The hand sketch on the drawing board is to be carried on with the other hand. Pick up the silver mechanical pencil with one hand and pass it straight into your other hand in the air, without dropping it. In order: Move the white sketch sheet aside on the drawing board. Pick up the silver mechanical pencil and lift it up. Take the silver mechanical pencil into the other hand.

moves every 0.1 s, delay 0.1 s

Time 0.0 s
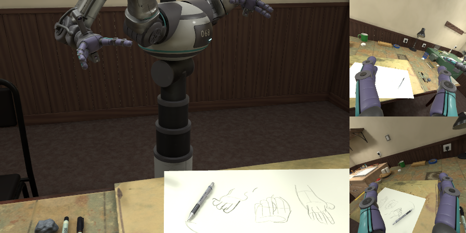C524 R467536404558507419420524445083t500450596i508549597m492549597e477491443 L548521465482507402405473515083t500550596i508451597m492451597e582509555

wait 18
R501501500 L501501501
R505506497504502501500t500504500i500496500m500496500 L504506503503500502500t500496500i500504500m500504500
R509512493508505502500t500507500i500493500m500493500 L509512506507500505500t500493500i500507500m500507500
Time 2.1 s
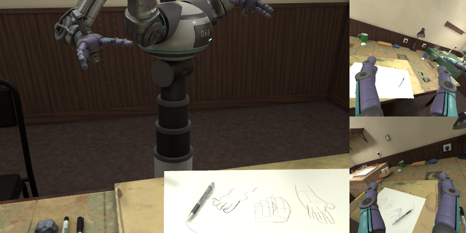C524 R467537404558508419420524445083t500450596i508549597m492549597e478491443 L548522465482507402405473515083t500550596i508451597m492451597e582509556

R515519490511508504500t500510497i500490497m500490497 L515519509510500507500t500490497i500510497m500510497
R519524488514509504500t500511493i500490493m500490493 L519524511512499509500t500489493i500511493m500511493
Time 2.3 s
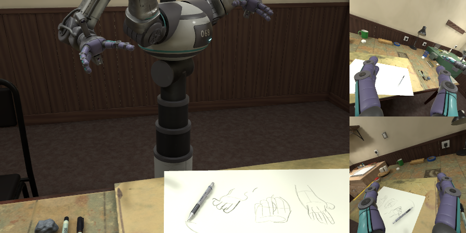C524 R469539402556512418418526449080t500454596i508545597m492545597e480491442 L550524466482511402406469514081t500547596i508454597m492454597e582509557

R521527488515510504500t500509492i500489491m500489491 L520526511513499510500t500490492i500511491m500511491
R521527488516510505500t500509491i500490490m500490490 L520526512514500510500t500491491i500510490m500510490
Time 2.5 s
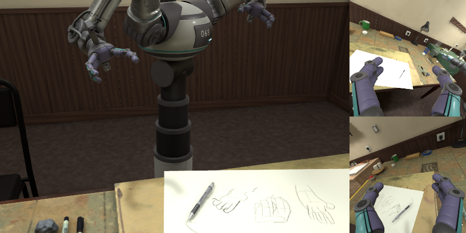C524 R473544400550522416414528457066t500461594i508538595m492538595e486491443 L554529468482518403408462510066t500540594i508462595m492462595e582510560

R520527489516510505500t500509493i500490493m500490493 L520527512514500510500t500491493i500510493m500510493
R521528490516511505500t500510495i500490496m500490496 L520527512513500510500t500490495i500510496m500510496
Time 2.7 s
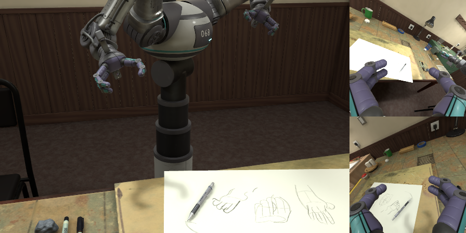C524 R478552396541537416410530469051t500468587i508530588m492530588e495493444 L559537471479529406412453505050t500532587i508470587m492470587e582509564

R521529491515511505500t500508497i500490498m500490498e523505507 L520527511513500509500t500492498i500510499m500510499
R521529492515510505500t500508499i500490499m500490499e513501506 L520526512514500509500t500492499i500505499m500505499
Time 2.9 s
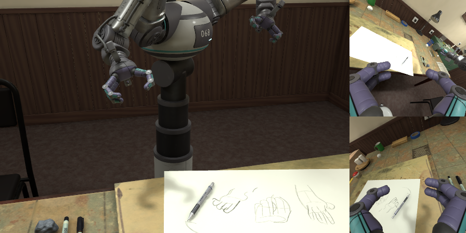C524 R481557395534545417407530478042t500472585i508526585m492526585e498494444 L562541473478534409415448501042t500528585i508475585m492475585e582509564

R521528494516510504500t500508500i500495500m500495500e506499504 L520526512514499510500t500493500i500505500m500505500
R521528495516510505500t500504501i500495500m500495500e503501501 L520527511514499510500t500494499i500502499m500502499
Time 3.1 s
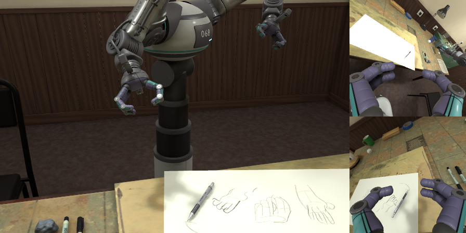C524 R486563393526555421405528488032t500477584i508520585m492520585e501495446 L567547476475542413418443496033t500523584i508479585m492479585e581508565

R521529495516510505500t500501500e502504497 L521527511514500509500t500503500i500501500m500501500
R521530496516511505500t500501500e503507494 L520527511514500509500t500501500i500501500m500501500
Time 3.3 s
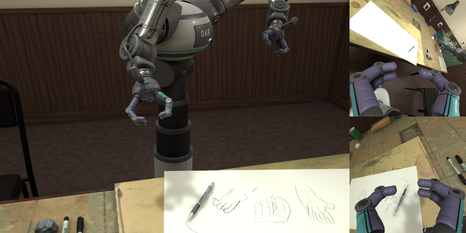C524 R491571392517567427403525501024t500481584i508517585m492517585e502495445 L572554479472550418424436487026t500519584i508481585m492481585e581507563

R521530498516511505500t500503500e506511492 L520527512514500510500t500501500i500502500m500502500
R521530500516510505500t500503500e509515491 L520527512514499510500t500492496i500508497m500508497
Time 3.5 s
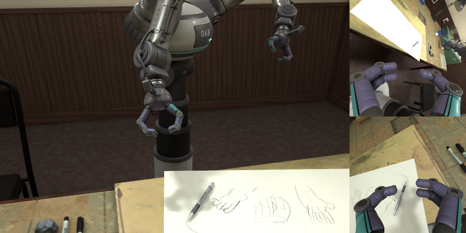C524 R496577391509575435403521511023t500481584i508515585m492515585e504497444 L576560481468556424429433481028t500521584i508481585m492481585e581507560

R521530502516510505500t500504498i500496499m500496499e511518491 L520527511513499510500t500498500i500501500m500501500
R520530503516511504500t500501500i500499500m500499500 L520527511513500510500t500499501
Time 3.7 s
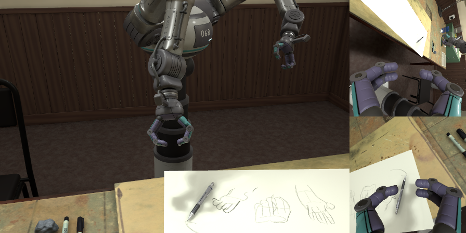C524 R499582391503581441403517518021t500483584i508515585m492515585e505499443 L580565483465560428433430475025t500519583i508483584m492483584e581508558

R520529504516510504500t500502499i500498499m500498499 L521527511514500509500
R520529505515510505500t500500501i500501501m500501501 L521527511514500509500
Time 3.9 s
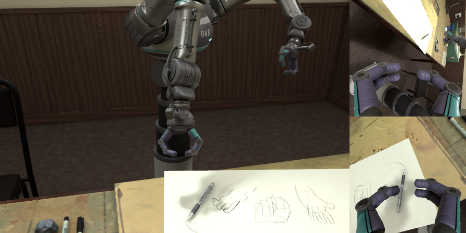C524 R504589392497587451405512528018t500484583i508513584m492513584e507504441 L584570486460564434438428468022t500517583i508484584m492484584e582510555

R520530507515510505500 L520527512513500510500
R519529508515510505500 L519526512513500509500
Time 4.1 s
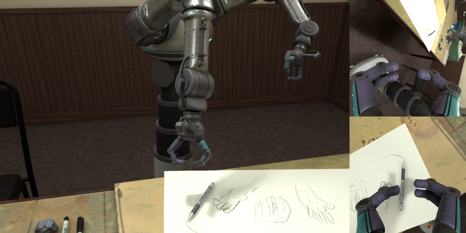C524 R509597393489593465407503538017t500485584i508513585m492513585e512512438 L590578489455568442444428459024t500518584i508483585m492483585e584516548

R515523507513508504500i500501500m500501500 L516521509511500507500
R511516506509506502500 L511515506508499505500
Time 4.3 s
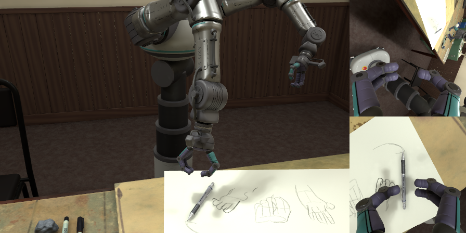C524 R513603395483596476410496544018t500484584i508514585m492514585e514518437 L594583491450570449449429452024t500518584i508483585m492483585e585520545

R505508503505503501500 L506508504504499503500
R501503501
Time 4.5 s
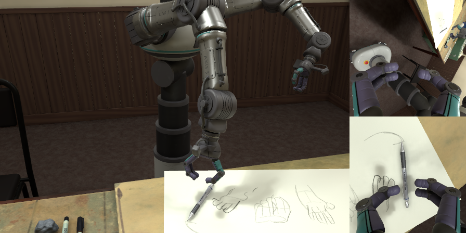C524 R515605396482597481412493547019t500484584i508514585m492514585e514519437 L595586492448571452451429449024t500518584i508483585m492483585e585522544

R500500500500500500500 L500500500
hold
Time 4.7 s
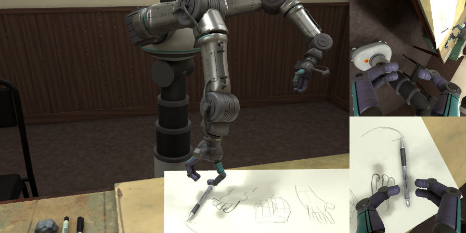C524 R515606396481597483412491547019t500484584i508514585m492514585e514521436 L596586493448571452452429448024t500518584i508483585m492483585e585523544

R499501500
R499511500
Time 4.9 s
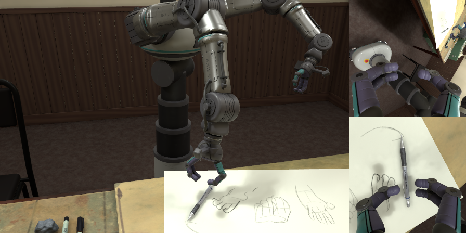C524 R515606396481597483412491547019t500484584i508514585m492514585e514521436 L596586493448571452452429448024t500518584i508483585m492483585e585523544

R500522500500501500500
R500525500
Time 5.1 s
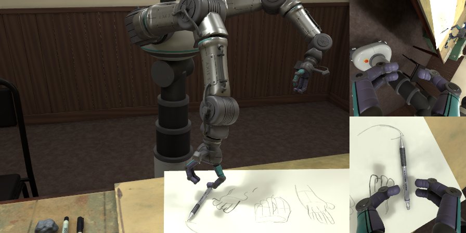C524 R515611396481597483412491548019t500484584i508514585m492514585e515525435 L596586492448571452452429448024t500518584i508483585m492483585e585523544

R500522500
R500516500
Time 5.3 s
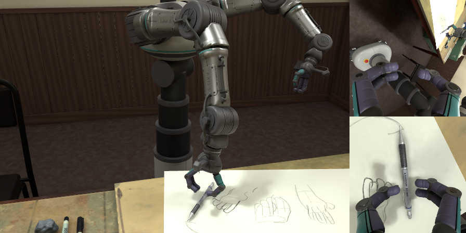C524 R515616396481597483413491548019t500484584i508514585m492514585e515529435 L596586492448571452452429448024t500518584i508483585m492483585e585523544

R500510500
R500505500
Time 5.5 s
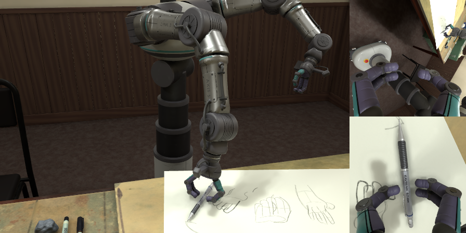C524 R515618396481597483413491548019t500485584i508514585m492514585e515531435 L596586492448571452452429448024t500518584i508483585m492483585e585523544

hold
hold
Rt500503501i500496500m500496500
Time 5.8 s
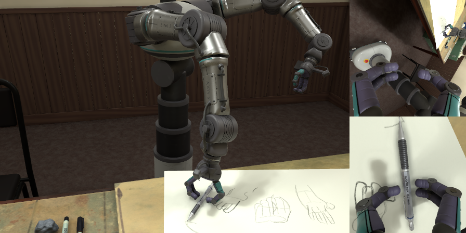C524 R515618396481597483413492548018t500485583i508514585m492515585e515531435 L596586493448571452452429448024t500518584i508483585m492483585e585523544

Rt500505501i500495500m500495500
Ri500495500
Rt500499500i500495500m500495500
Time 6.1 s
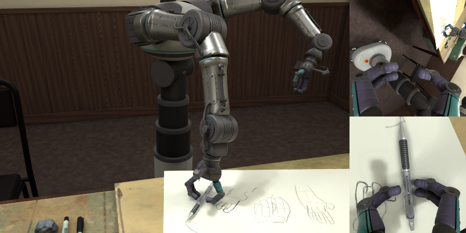C524 R515618396481597483413492548014t500487584i508511585m492513585e515531435 L596586493448571452452429448024t500518584i508483585m492483585e585523544

Ri500495500m500495500
Ri500495500m500499500
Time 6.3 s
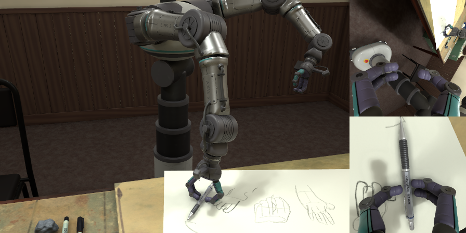C524 R515618396481597483413492548012t500487584i508508585m492512585e515531435 L596586493448571452452429448024t500518584i508483585m492483585e585523544

Ri500495500
Ri500495500m500501500
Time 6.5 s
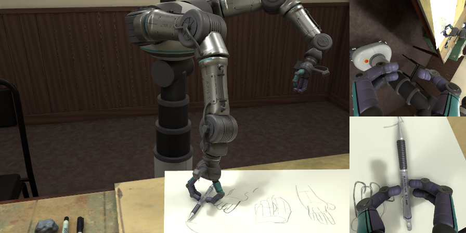C524 R515618396481597483413491548011t500486583i508505585m492511584e515531435 L596586493448571452452429448024t500518584i508483585m492483585e585523544

Ri500495500
Rt500502500i500499499m500499500
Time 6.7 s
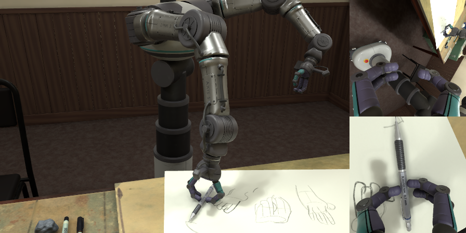C524 R515619396481597483413492548010t500486583i508504586m492511584e515531435 L596586493448571452452429448024t500518584i508483585m492483585e585523544

Rt500505499i500497497m500497499
Rt500507498i500496496m500495498
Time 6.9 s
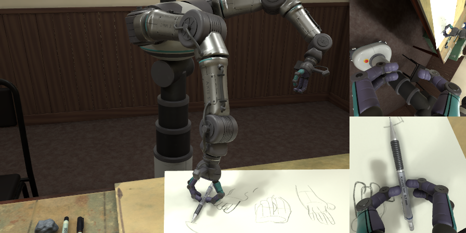C524 R515619396481597483413492548010t500486583i508503585m492511584e515532435 L596586493448571452452429448024t500518584i508483585m492483585e585523544

R500498500m500494498
R500493500t500506498i500495497
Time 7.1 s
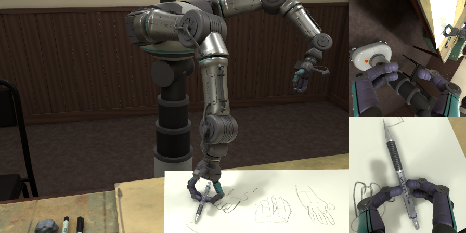C524 R515619396481597483413492548007t500488583i508504585m492509583e515532435 L596586492448571452452429448024t500518584i508483585m492483585e585523544

R500487501t500506497
R501483502i500493497
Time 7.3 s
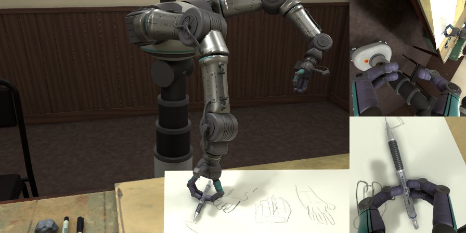C524 R515617396481597483413492548006t500489583i508504585m492507583e515530435 L596586492448571452452429448024t500518584i508483585m492483585e585523544

R503481503t500506497
R505479504
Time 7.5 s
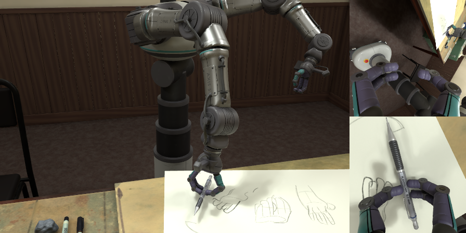C524 R516612397481597483413492548006t500489584i508504585m492507583e516525436 L596586492448571452452429448024t500518584i508483585m492483585e585523544

R504482504
R502491503
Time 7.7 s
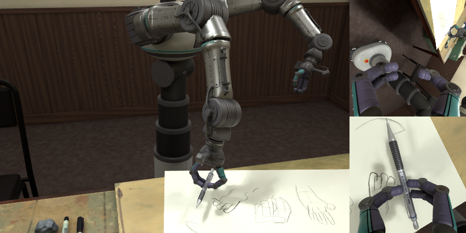C524 R517609398481597483413492548006t500489584i508504586m492507583e516524437 L596586492448571452452429448024t500518584i508483585m492483585e585523544

hold
hold
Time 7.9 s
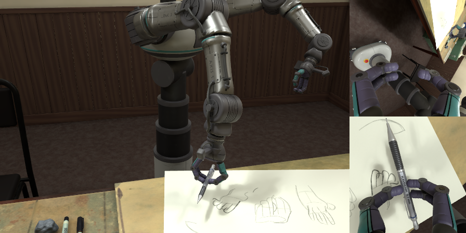C524 R517608398481597483413491548006t500489584i508504586m492507583e516521438 L596586492448571452452429448024t500518584i508483585m492483585e585523544

R508496508500496497500
R518491519501492494500
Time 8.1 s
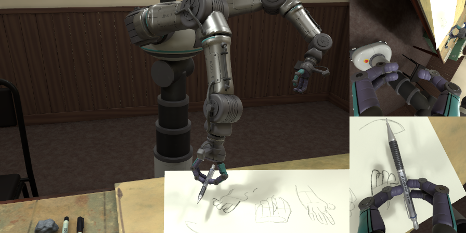C524 R518607399483597482412493546006t500489584i508504586m492507583e516520438 L596586492448571452452429448024t500518584i508483585m492483585e585523544

R527488530502489492500
R532487537503486490500
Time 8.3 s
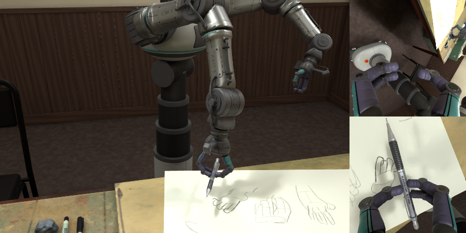C524 R522605403488598483409496541006t500489584i508504586m492507583e517518439 L596586492448571452452429448024t500518584i508483585m492483585e585523544

R534486541504485489500
R534487543504485488500
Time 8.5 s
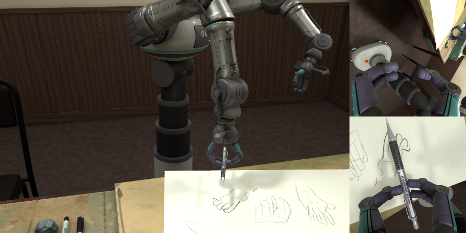C524 R530603411497599484405503531006t500489584i508504586m492507583e517513442 L596586492448571452452429448024t500518584i508483585m492483585e585523544

R533488544503485488500
R532489545503484488500
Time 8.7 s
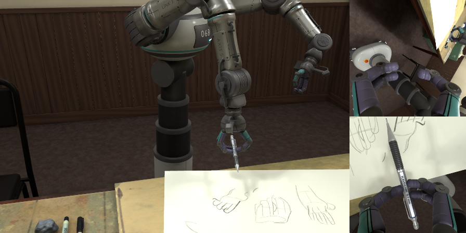C524 R539599423510599487402512518006t500489584i508504586m492507583e517507447 L596586492448571452452429448024t500518584i508483585m492483585e585523544

R530491546503484488500 L498497498
R529492547503485488500 L496495496
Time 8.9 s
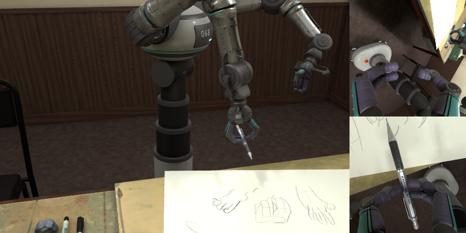C524 R546597433520598491402521506006t500489584i508504586m492507583e517505449 L596586492448571452452429448024t500518584i508483585m492483585e585523543

R528494547503485488500 L494494494
R528495548504485488500 L491494492
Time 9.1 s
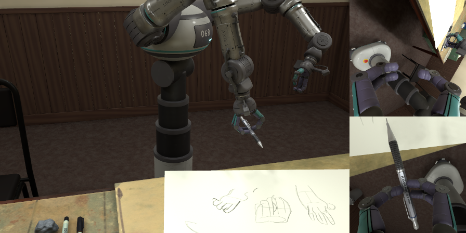C524 R550596440527596495404527499006t500489584i508504586m492507583e517504450 L595585491448571452452429448024t500518584i508483585m492483585e585522543

R526496549504485488500i500493495 L488498489
R525496549503485488500 L487504488
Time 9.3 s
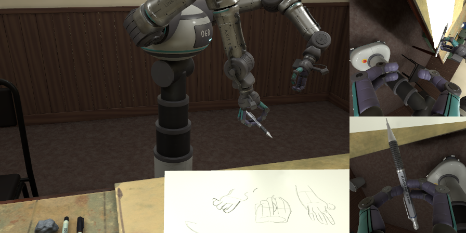C524 R556595451536593501407535489006t500489584i508504586m492507583e518504451 L593584489448571452452429448024t500518584i508483585m492483585e584521543

R524497550503484489500e512506512 L487509488
R524499550503484489500e515510514 L488511489
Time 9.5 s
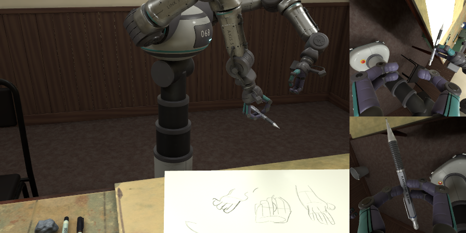C524 R563594464544589509414545477006t500489584i508504586m492507583e522505454 L589586486448571452452429448024t500518584i508483585m492483585e584521540

R523500551503485488500e515512513 L489512490
R521501550503485488500e515513514 L489513490
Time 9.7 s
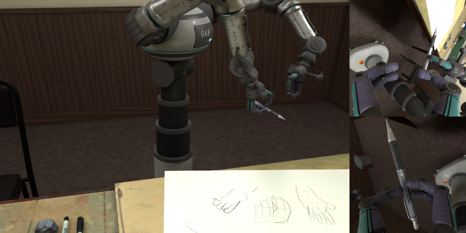C524 R567594472549586514419551470006t500489584i508504586m492507583e523506456 L587588484448571452452429448024t500518584i508483585m492483585e584522539

R516501541503488490500 L490513491
R511500529502491493500 L491511492
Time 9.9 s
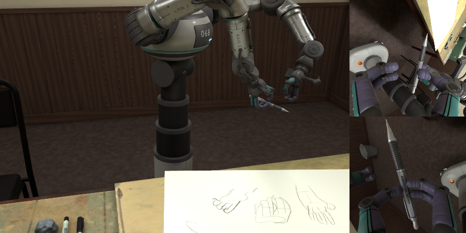C524 R572595485555580523429559462006t500489584i508504586m492507583e528510460 L585591482448571452452429448024t500518584i508483585m492483585e583524537

R506500515 L492509493
R502500505501498499500 L494507495
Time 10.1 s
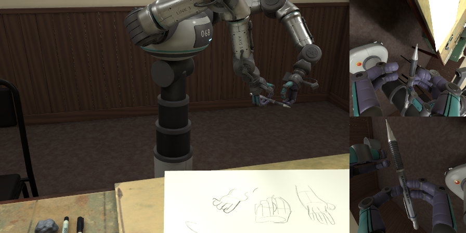C524 R574595488556579525432562460006t500489584i508504586m492507583e529512462 L583594480448571452452429448024t500518584i508483585m492483585e583526535

R500500501 L496505497
L497503498501501500500
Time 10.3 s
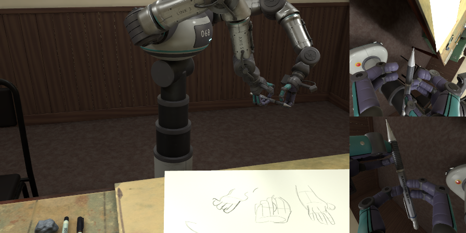C524 R574595489556578526432562460006t500489584i508504586m492507583e529512461 L582595480448571452452429448024t500518584i508483585m492483585e583526535

hold
L500500500500500500500
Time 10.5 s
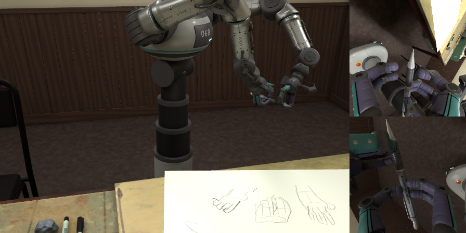C524 R574595489556578526432562460006t500489584i508504586m492507583e529512461 L582595479447571453451430448024t500518584i508483585m492483585e583527534

L500500500
hold
